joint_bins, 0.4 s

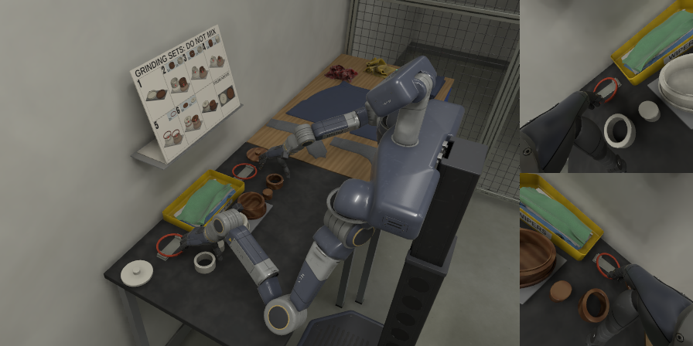R joints 60 75 -104 99 42 -54 56, 529 -244 73, 0 -1 -100, 100 0 0, 96, tips 16 -17 120, 21 107 124, 4 111 122, -13 111 119, -27 105 102. L joints 58 40 -71 98 26 -74 22, 532 242 70, 0 0 -100, -100 0 0, 96, tips 15 17 120, 21 -111 121, 4 -111 123, -12 -112 119, -28 -108 99. Torso joints 605. Base. Camera -92 982 1170, 38 -68 -63, -87 -49 1

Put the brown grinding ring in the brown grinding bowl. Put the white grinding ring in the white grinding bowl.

130 129 126 126 129 132 126 255 128 128 128 128 128 128 128 128 128 128 128 128 128 128 128 128 128 128 128 128 128 128 255 128 128 128 128 128 128 128 128 128 128 128 128 128 128 128 128 128 128 128
